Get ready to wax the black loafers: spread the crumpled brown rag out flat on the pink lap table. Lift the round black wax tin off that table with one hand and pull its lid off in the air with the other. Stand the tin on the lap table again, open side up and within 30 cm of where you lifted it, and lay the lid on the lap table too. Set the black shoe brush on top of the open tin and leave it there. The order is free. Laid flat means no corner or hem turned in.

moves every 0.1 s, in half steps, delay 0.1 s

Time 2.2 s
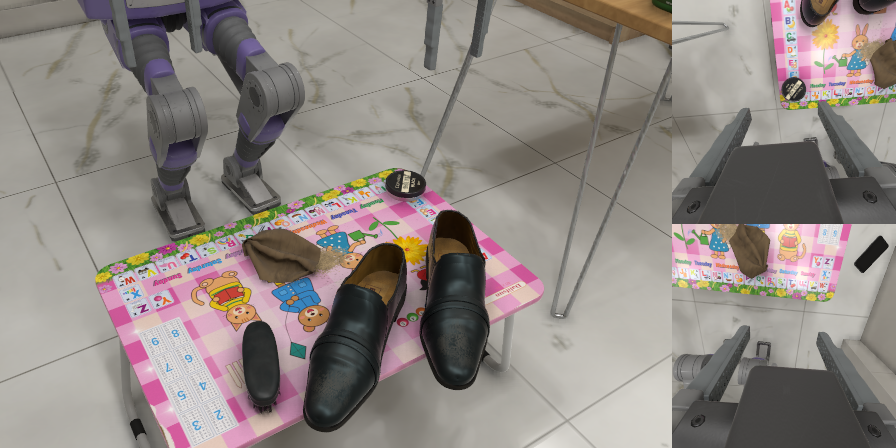C539 R444594451500600500415500448080e401478527 L546608481500600500415500448080e493497554

hold
R500506500 L500506500
R502522499e502518496 L500522500e501518497
R502536499e501534497 L502536499e502534496
R502540499e500540500 L502540499e501538497
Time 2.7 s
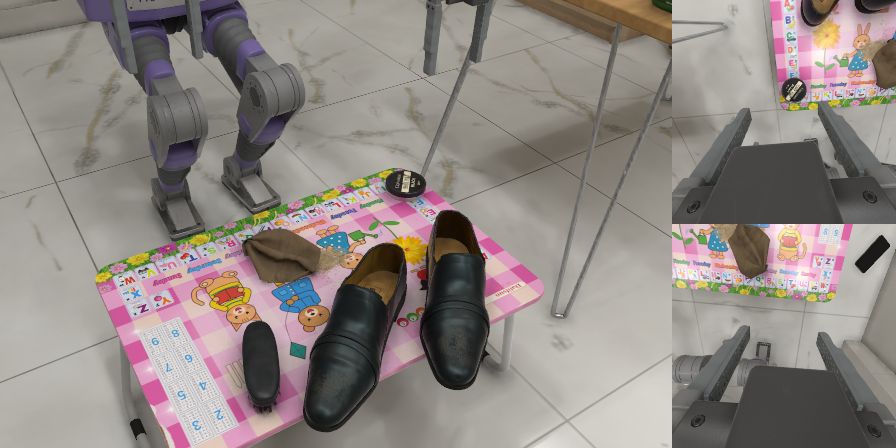C539 R444597451500600500415500448080e401480527 L546611481500600500415500448080e493499554

R498532501e498534501 L500532500e500530500
R498522501e500522500 L498522501e500520500
R498510501 L498510501
hold
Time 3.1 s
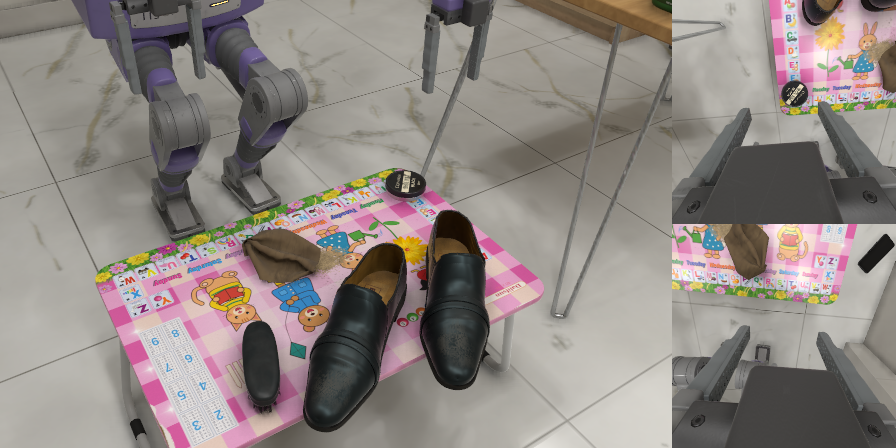C539 R444604451500600500415500448080e401487527 L546618481500600500415500448080e493506554

hold
hold
R513526486497484495460 L483518485494514499460
R522550475494470492460 L462536470490528500460
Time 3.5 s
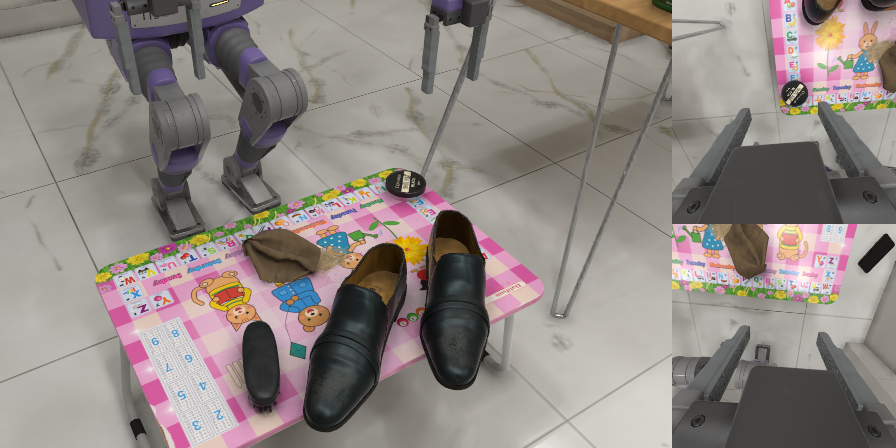C539 R444605451501600500416500446080e401487527 L546619481500600499414500449080e493506554

R524558469495466489460 L455544466487534499460
R526556470494464487460 L456544467487534499500
R525556473492464488472 L455544466487534499461
R527558472493464490500 L453544464487534499500
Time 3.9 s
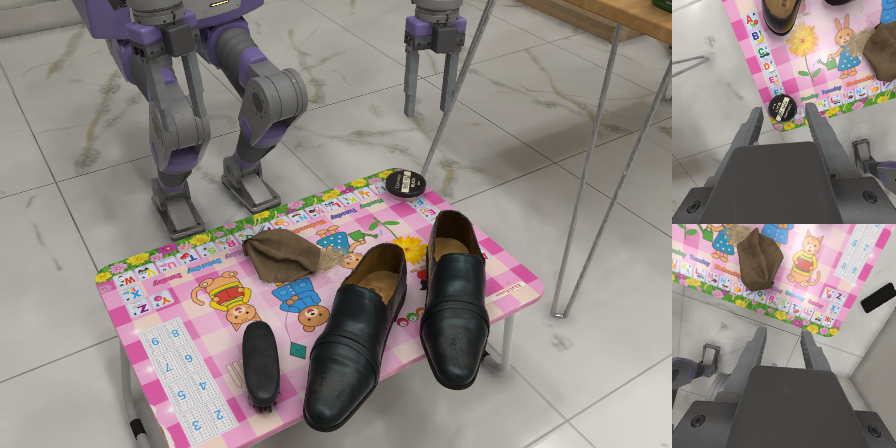C539 R450617445510599496433504426039e405492519 L536628473500600490404497472043e492507551

R528558471495466489500 L451544464486534500500
R530560472494466487500 L449546465487532502500
R533564475492466488500 L443550459488532501500
R539570476493466490500 L438554455487532499500
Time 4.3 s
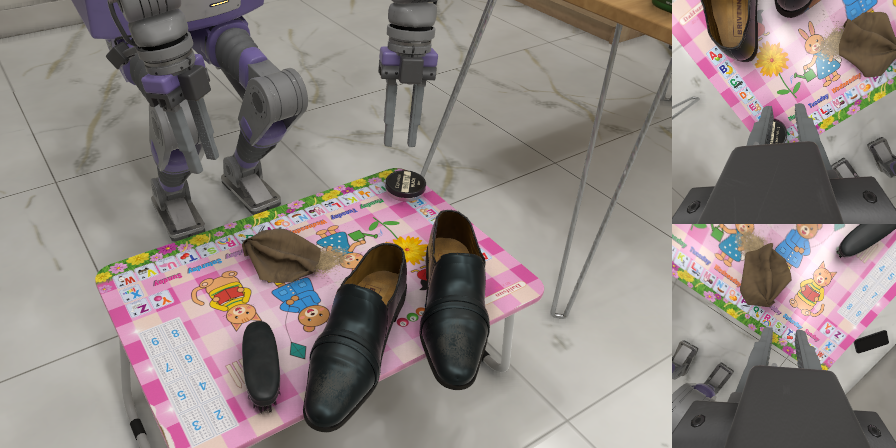C539 R455629439518598496452505412026e410501509 L527637466497598482400496495025e491512546

R545576477496468491500 L431558453487530499500
R546580475496470491500 L427562451490528500500
R547580477493472490500 L426564449490528500500
R549580479493472490500 L426564449490526500500
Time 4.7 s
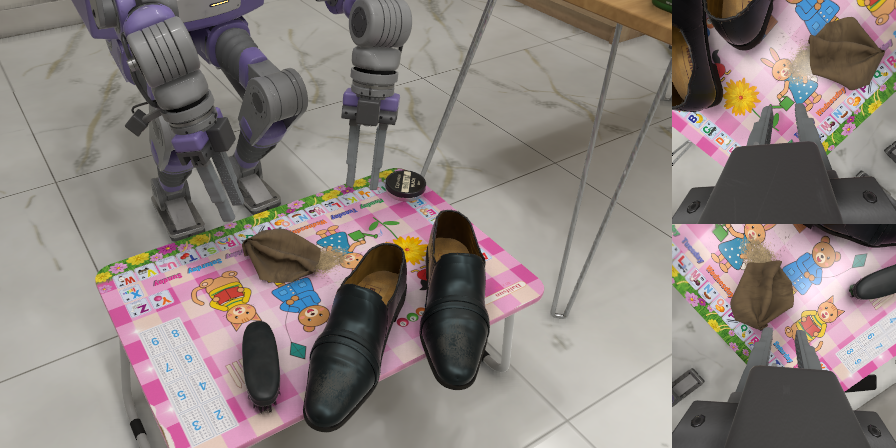C539 R466648433527596497479503402026e416515498 L510652454492596474402497521025e489521538

R550578480494472492500 L426562449490526500500
R546574483496474491500 L429558454491526501500
R529546490498484494500 L456534472494516502500
R509514496 L486510490
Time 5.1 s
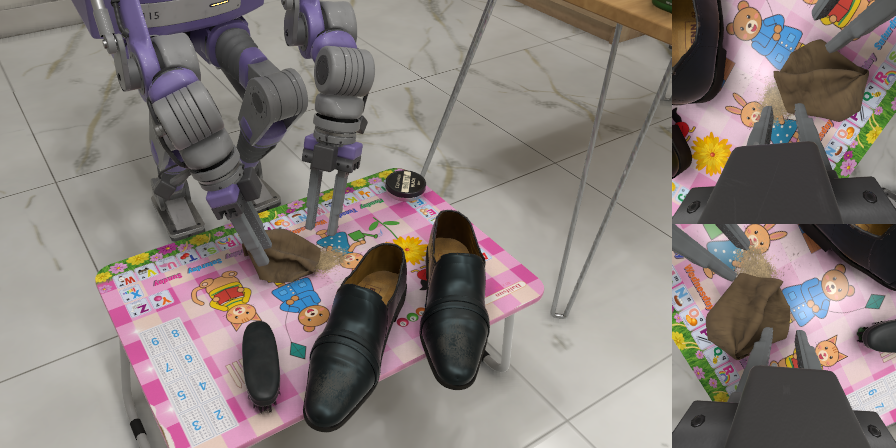C539 R476665429534594500498500400026e421532490 L495664444486594469408499539025e485533530

hold
hold
L500500500
hold
R500512500 L500512500
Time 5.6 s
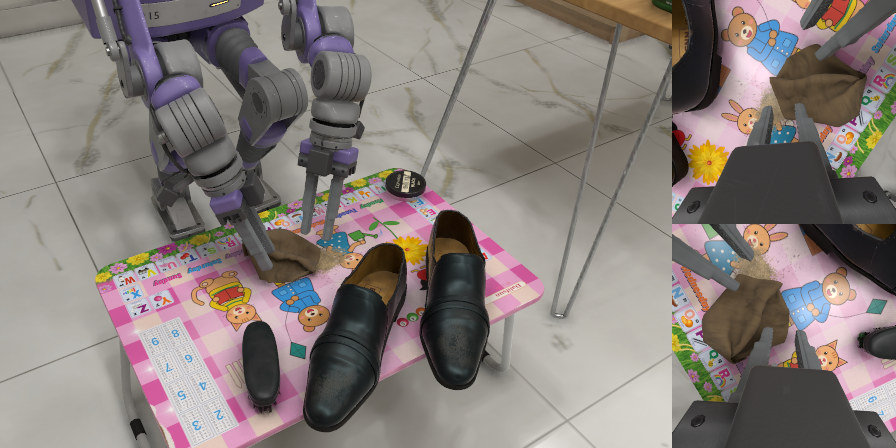C539 R477665429534594500499500400026e422534489 L494665443486594469408499540025e485535529

R500534500 L500534500
R500542500 L501542502
R500532500 L501532502
R498520501 L500522500
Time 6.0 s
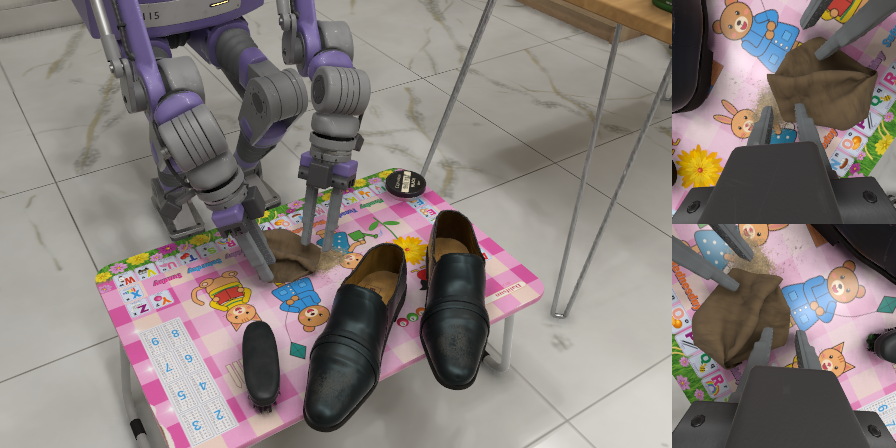C539 R477671429534594500499500400026e423539488 L494671443486594469408499540025e485539528

R498518501 L500518500
R500514500 L500514500
hold
R500502500 L500502500
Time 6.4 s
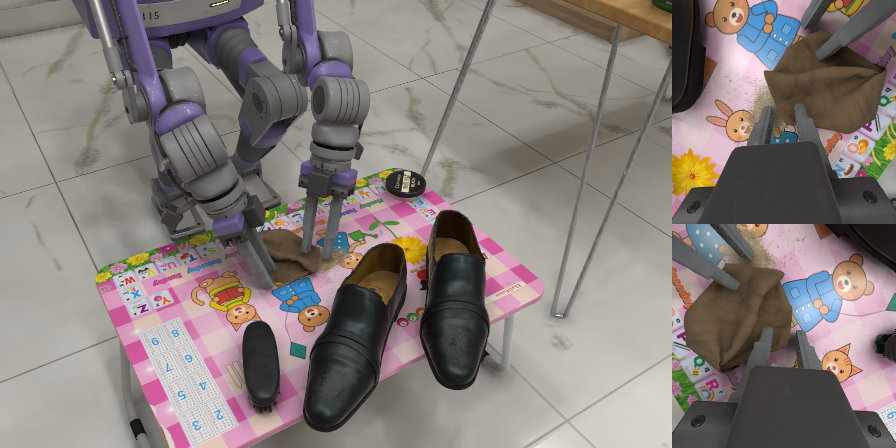C539 R476675429534594500499500400026e423542487 L494675443486594469408499540025e485543527

hold
hold
hold
R500502500498500501474 L500502500499500498474
hold
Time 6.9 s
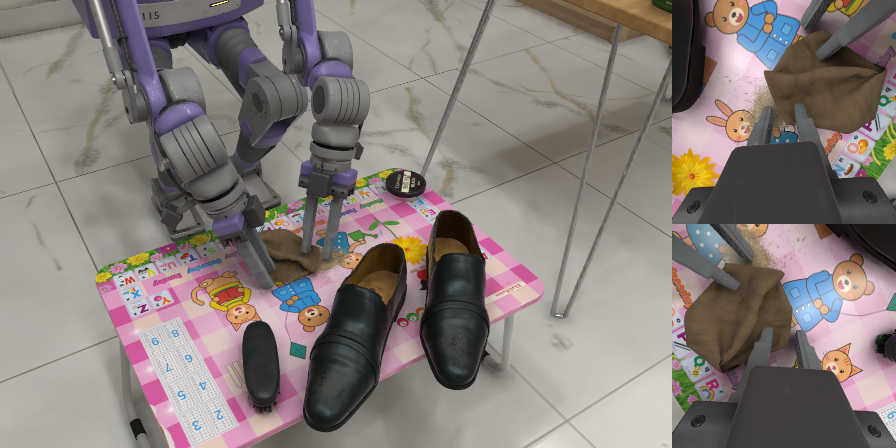C539 R476675429534594500499500400026e423542487 L494675443486594469408500540025e485543527

hold
hold
hold
hold
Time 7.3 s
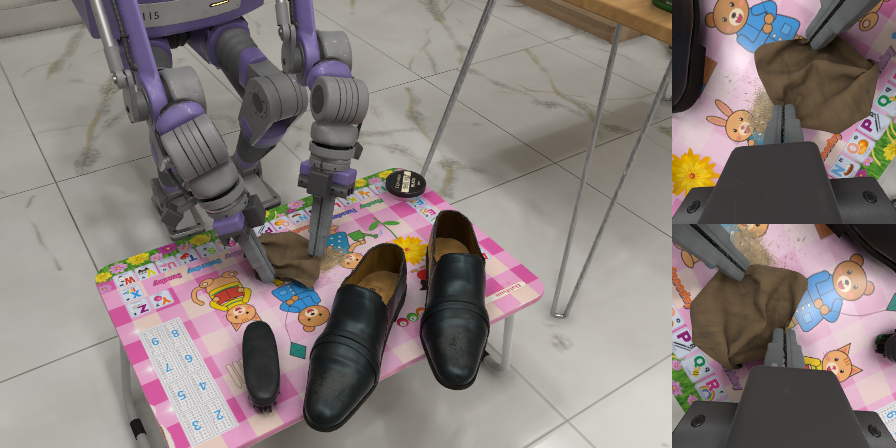C539 R476675430534594500499500400002e423542487 L494675443486594468408500540001e485543527

hold
hold
R490470510500494500500 L498470511502508499500
R478440520500488500500 L496440522502518499500
R473426528500484500500 L493426529500520500500
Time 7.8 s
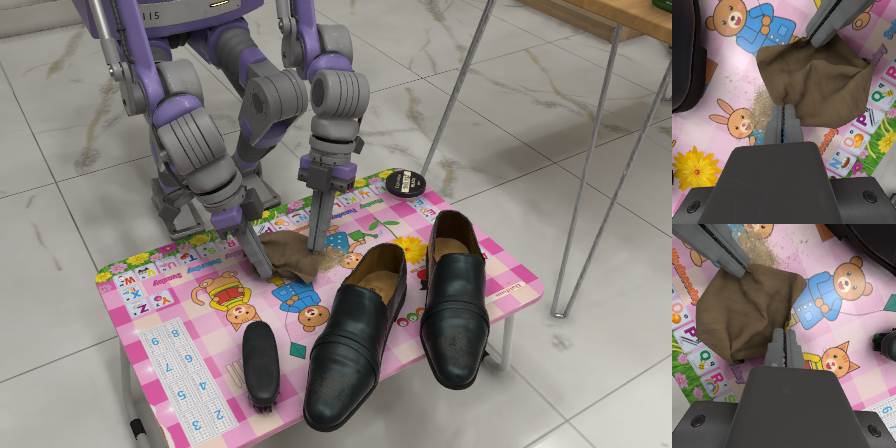C539 R476672430534594500501500400002e423540487 L494672444486594469409500542001e485540528

R473428531500484500500 L490428531501520502500
R470432538502486499500 L484430537501518502500
R466434543502488499500 L478432546500516500500
R463436552500488500500 L471436556500514500500
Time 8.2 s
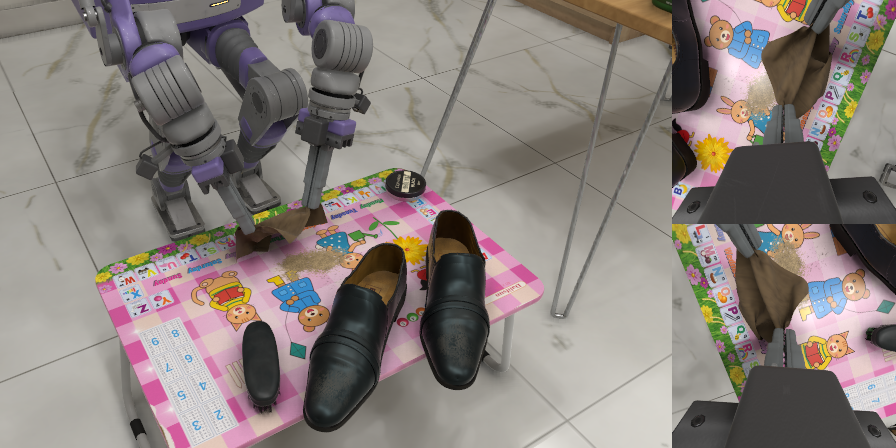C539 R469657437534594504512500401002e418524493 L492656451481594472416500555001e484525534

R460440562500490500500 L465440563500512500500
R458442563500490500500 L465442565500510500500
R458442563501490502500 L465444565500510500500
R458444563501488502500 L463444567501512502500
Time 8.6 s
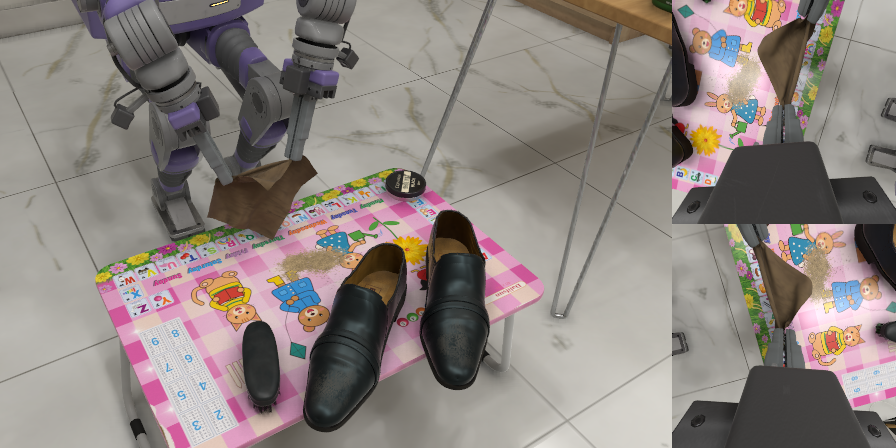C539 R460643450534594506520499402002e413508501 L484643465479594473422500562001e481510543

R462454558500488500500 L466452560501512502500
R482494527500492500500 L485494527500508500500
R503540491 L507540493500504500500
R519564468503498501500 L522564468
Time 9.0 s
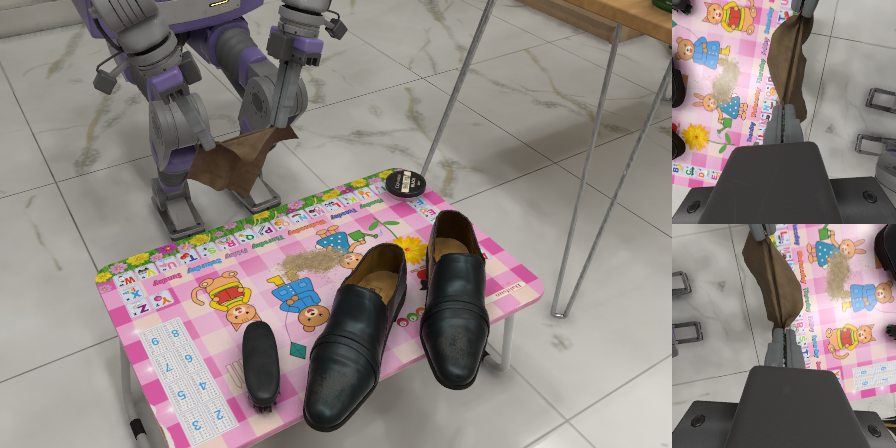C539 R453636460533594509527499404002e408499509 L478636475477594475427500568001e478500552

R523564460 L524564461
R525558459 L525558459
R527554457 L527556457
R525552456 L527554457
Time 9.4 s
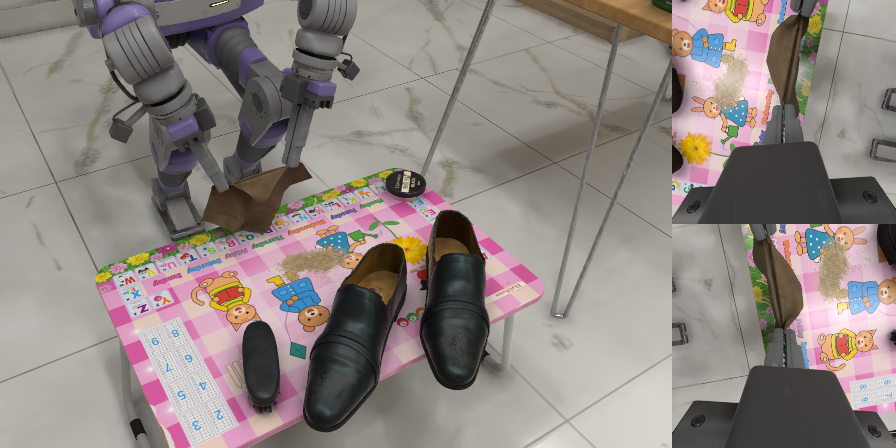C539 R459650452533594510528501404002e413512499 L484650467476594475427500568001e482513541

R524552457 L527552457
R524552457 L525550459
R525550456 L527550457
R525550456 L527550457
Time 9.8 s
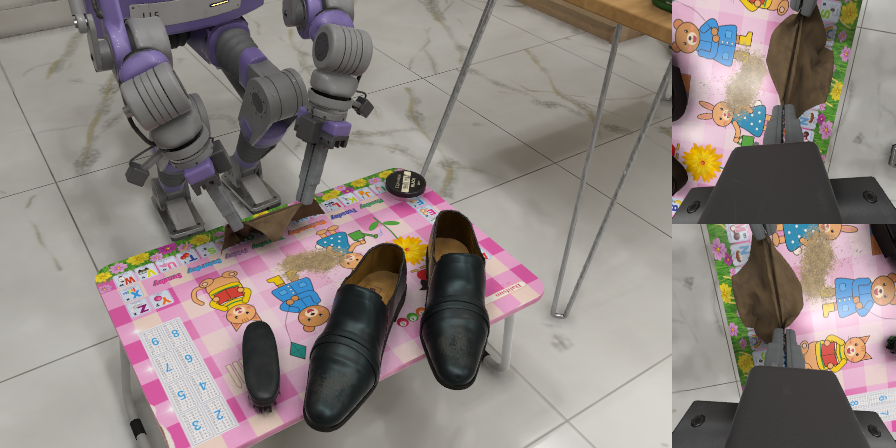C539 R464661442533594510528501404002e417525491 L489661458476594475427500568001e485526534

R525548456 L527548457
R523538460 L523538460
R522528465 L521528464
R521522466 L521522466
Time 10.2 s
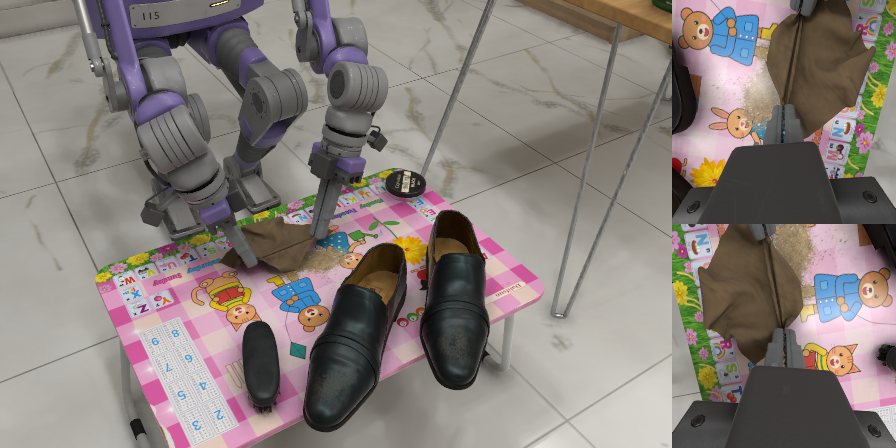C539 R469670434533594510528501404002e420538487 L494670449476594475427499568001e488539529

R519518468 L520518469
R511510480 L514510481
hold
R500500500 L500500500
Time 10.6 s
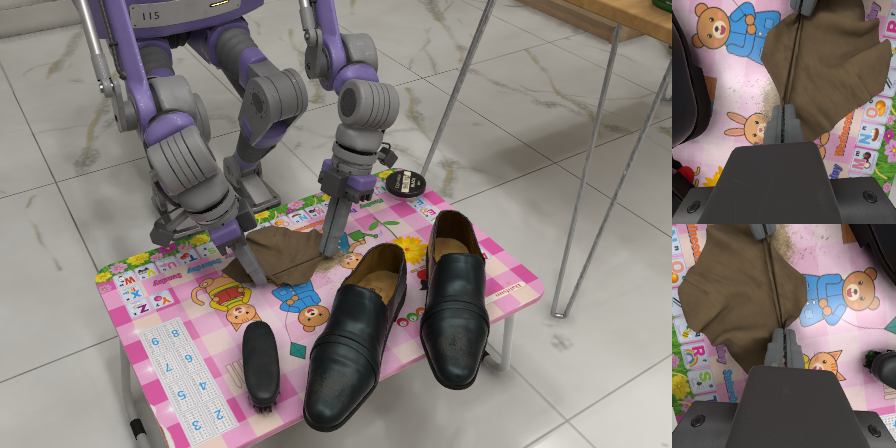C539 R473674428533594510528501404002e421545485 L498674443476594475427500568001e489546527

L498500501500502500500
hold
L500500500
R500500500500498500524 L500500500500500500524
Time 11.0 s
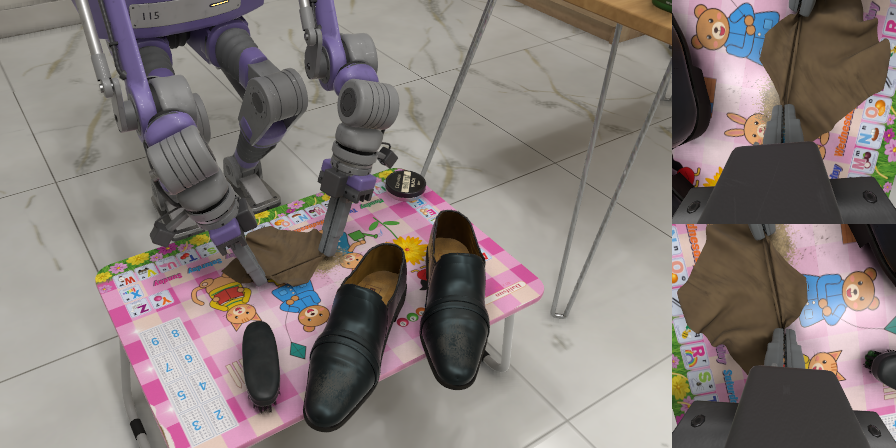C539 R473674428533594510528500404002e421545485 L498674443476594475428500569001e489546527

hold
hold
hold
hold
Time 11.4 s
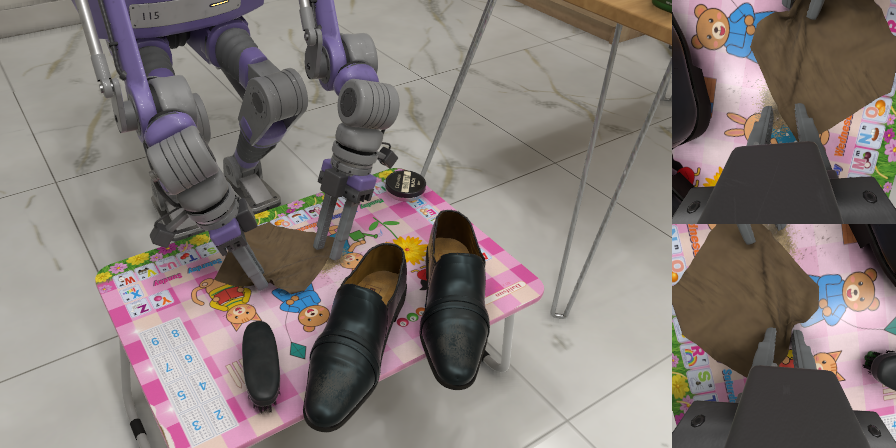C539 R473674428533594510529500404019e421545485 L498674443476594475428500569025e489546527

hold
R500496500 L500496500
R500482500 L500476500
R496466501498500501500 L497458502500496500500
R482464505498494504500 L482462510502480499500
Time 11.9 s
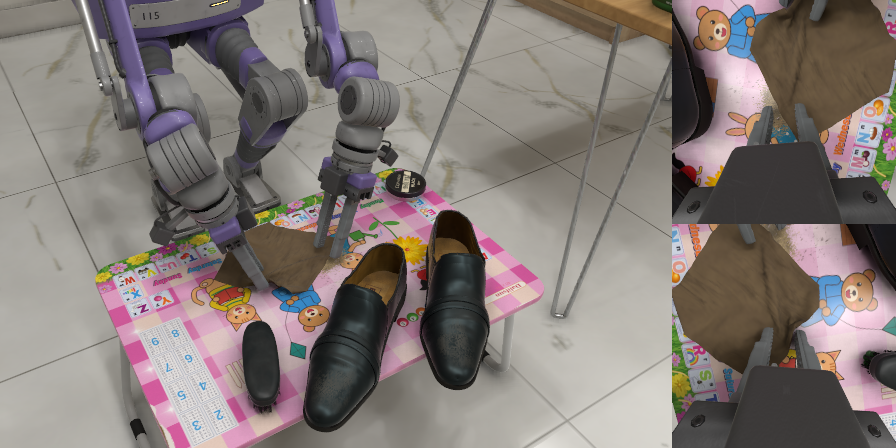C539 R473672428533594510529500404026e421544485 L498672443476594475428500569025e489545528

R465472509497486507500 L469478519504462499500
R441486514496476512500 L461490524504450499500
R426496517495472513500 L457498529504446499500
R450500512497482509500 L454500532504444499500
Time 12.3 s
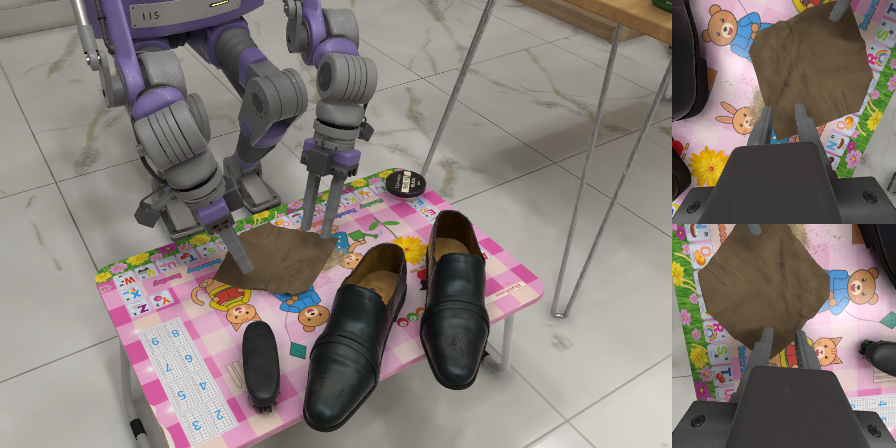C539 R466666429527596511538500408026e419536487 L492666447483595472413499548025e485535529

R483502504 L453500530506444498500
R498502501499498503500 L454502532506444498500
L454502532506444501500
R502500499500500500500 L454500532506444501500
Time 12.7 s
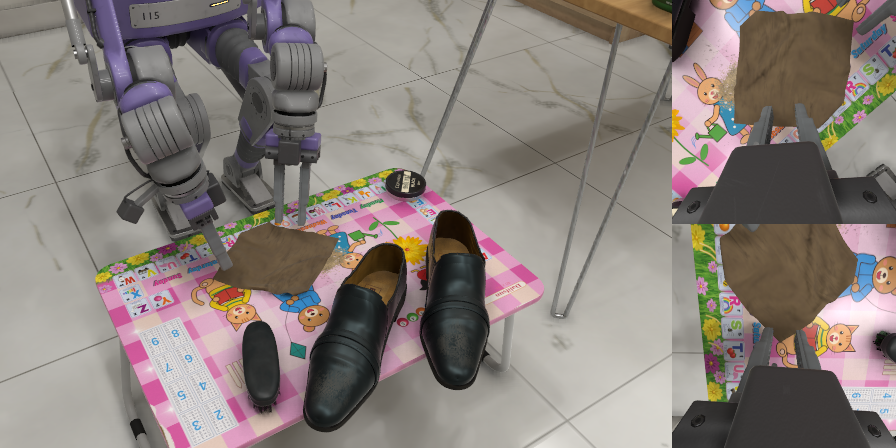C539 R459667431522597511546500411026e418534487 L483666453495596471401499513025e477529529

L455502533506442498500
R500500500 L455502533506442498500
L458500531504448499500
L475500520503468501500
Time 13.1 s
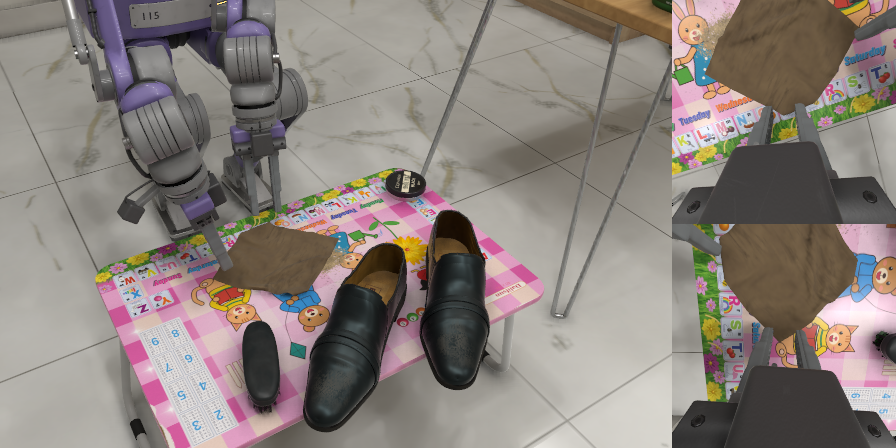C539 R459667431521597511546500411026e418534487 L472666461509597476406500466025e469527529

L492500506501488502500
hold
hold
R497504499 L514506493500516500500
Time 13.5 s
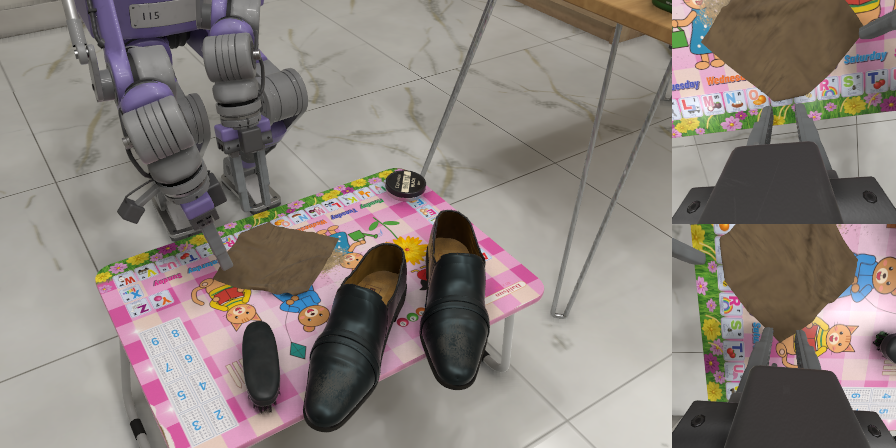C539 R459667431521597511546500411026e418534487 L469666463512597479412500452025e467526529

R496510501 L530512487500532500500
R496514501 L536514485500536500500
R494512499 L534512486500536500500
R496512498 L536512485500538500500
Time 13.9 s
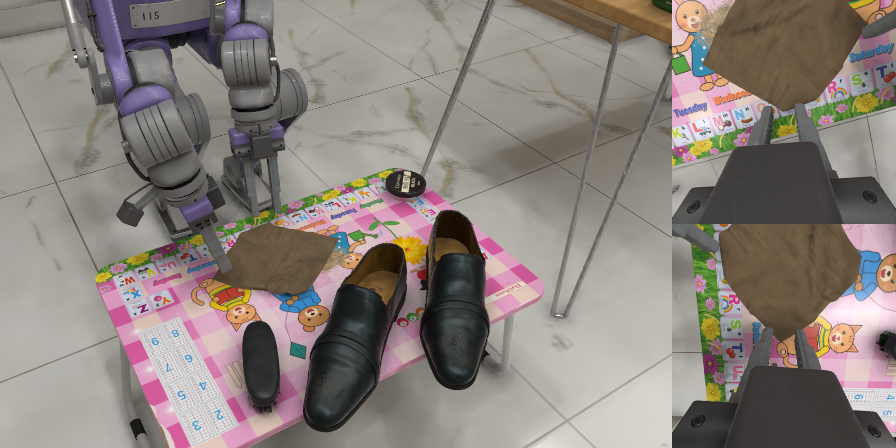C539 R458668431521597511546500411026e417536486 L474668461507597477405500469025e471528528

R497512499 L534514486500536500500
R496514501 L528516488500530500500
R496518501 L520518491500524500500
R497522499 L511520495
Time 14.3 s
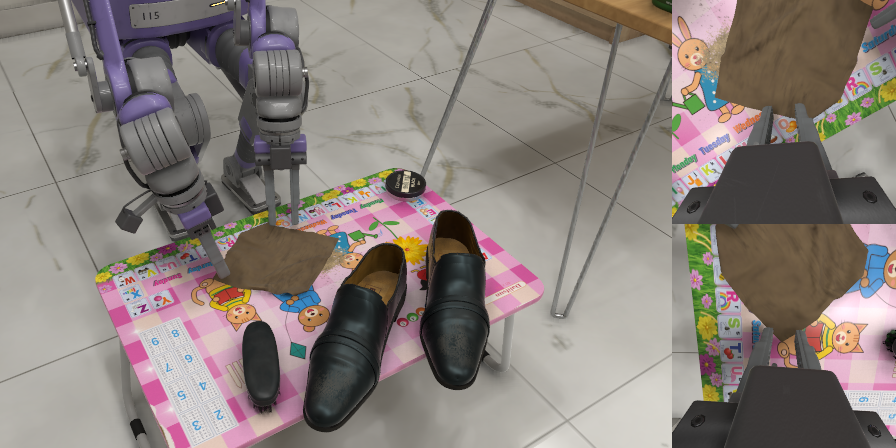C539 R457671431521597511546500411026e417538485 L481671458501597476400500495025e476532528

R500522500 L504522499
R500514500 L501514502500500500500
hold
hold
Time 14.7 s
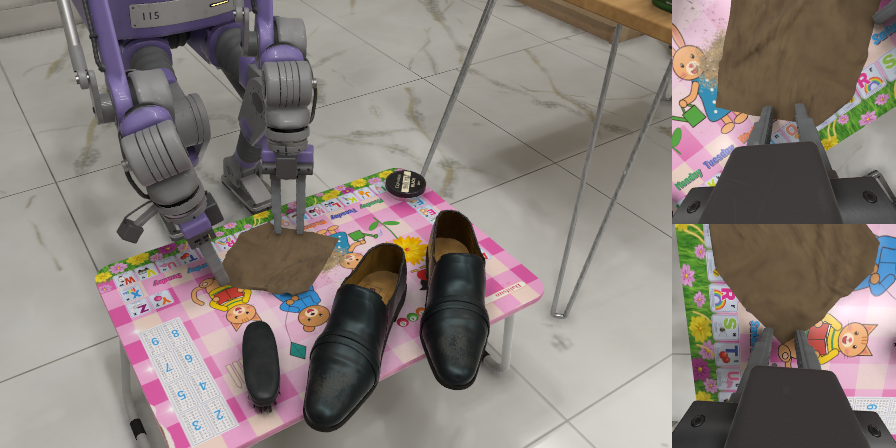C539 R457675431521597511546500411025e418541484 L483675458500597476400500501025e477535527

hold
R500502500500500500490 L499504498500500500490
R500502500500500500490 L499504498500500500490
R500502500500500500490 L500504500500500500490
R500502500500500500490 L500504500500500500492
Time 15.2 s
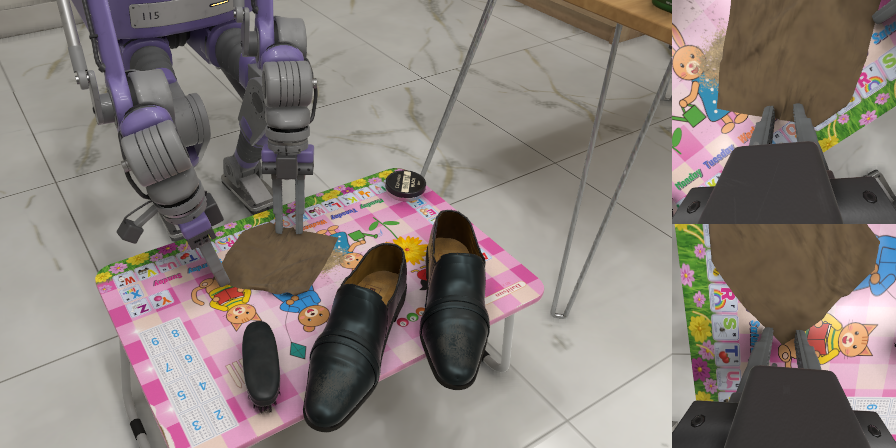C539 R457675431521597511546500411022e418541484 L482675458500597476400500501016e477535527

R500502500500500500492 L500504500500500500492
R500502500500500500494
L500504500500500500495
R500502500500500500495
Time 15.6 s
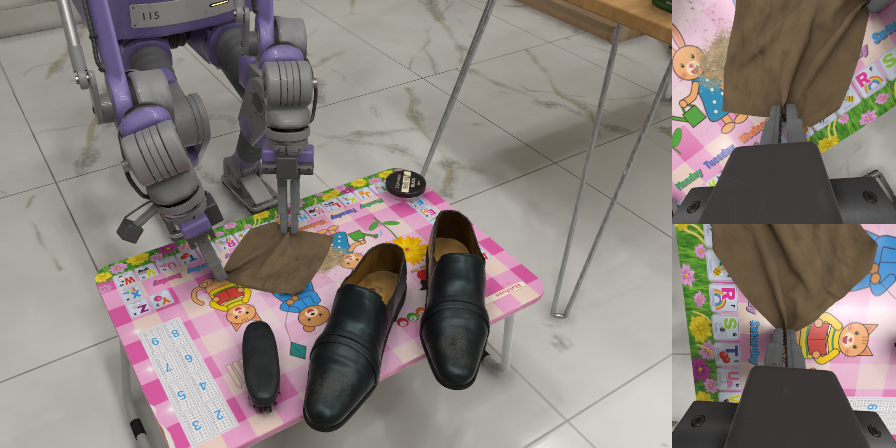C539 R457675431521597511546500411002e418541484 L483675458500597476400500501005e477535527

hold
hold
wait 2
R504482495500506500500 L506480491500502500500
R509464492500510500500 L514458481500506500500
